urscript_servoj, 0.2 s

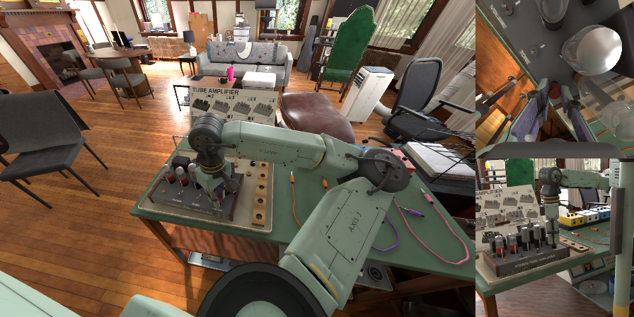R joints 34 96 -70 136 -71 99 -141, 482 178 96, 0 0 -100, 91 -41 0, 20. Torso joints 603. Base. Camera 234 26 537, 69 23 -69, 32 -95 0
servoj([0.5937, 1.6795, -1.2152, 2.3786, -1.2373, 1.7323, -2.4611])
rq_move(214)
set_torso([0.603])
set_base([0.000, 0.000, 0.0000])

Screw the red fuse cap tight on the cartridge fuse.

servoj([0.6136, 1.7379, -1.2361, 2.3775, -1.2142, 1.6763, -2.1553])
rq_move(225)
set_base([0.000, 0.000, 0.0001])
